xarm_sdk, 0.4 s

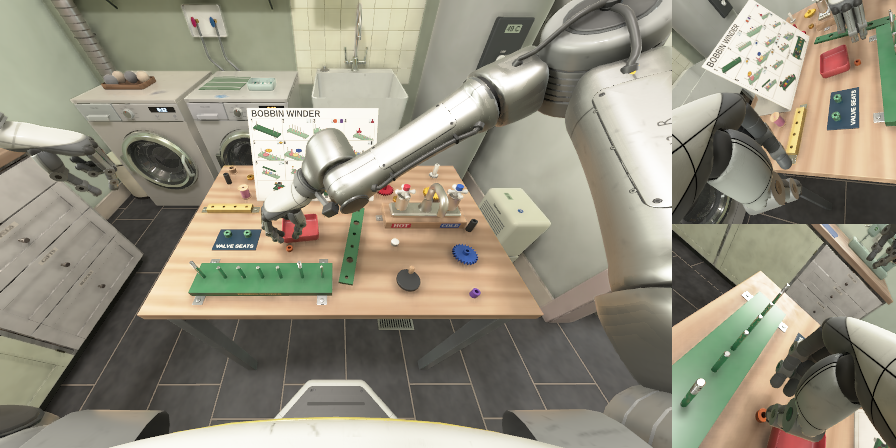R 473 118 92, 6 0 -100, -6 100 0, 18, tips 16 34 134, 26 68 135, 7 68 135, -11 43 71. L 518 509 202, 0 -1 -100, -58 82 -1, 5, tips 16 -36 134, 17 -66 135, 7 -47 80, -11 -44 71. Base. Head 0 48. Camera 133 3 512, 67 0 -75, 0 -100 0
right.set_servo_cartesian([473.0, 117.8, 91.7, -179.8, 3.4, -176.8])
right.set_gripper_position(145)
right.move_thumb(15.8, 33.9, 134.2)
right.move_index(25.7, 67.6, 135.2)
right.move_middle(7.0, 67.8, 135.3)
right.move_ring(-10.7, 43.4, 71.0)
left.set_servo_cartesian([517.7, 509.3, 201.6, -179.6, -0.1, -144.9])
left.set_gripper_position(37)
left.move_thumb(16.1, -35.8, 134.4)
left.move_index(16.8, -66.1, 135.4)
left.move_middle(7.1, -46.8, 80.0)
left.move_ring(-10.6, -43.7, 70.8)
base.move(0.0, 0.0, 0.0)
head.move(0.0, 48.0)

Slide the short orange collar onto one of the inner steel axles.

right.set_servo_cartesian([492.5, 127.7, 41.6, -179.9, 11.6, -166.5])
right.set_gripper_position(195)
right.move_thumb(15.3, 31.0, 134.2)
right.move_index(25.8, 70.5, 135.3)
right.move_middle(7.0, 70.4, 135.3)
right.move_ring(-10.8, 43.4, 71.1)
left.set_servo_cartesian([517.9, 509.2, 201.6, -179.7, -0.1, -144.9])
left.set_gripper_position(39)
left.move_thumb(16.2, -35.5, 134.5)
left.move_index(17.3, -66.3, 135.5)
left.move_middle(7.1, -46.8, 80.1)
left.move_ring(-10.6, -43.9, 70.6)
base.move(-0.1, 0.2, 0.0)
head.move(-0.1, 48.0)
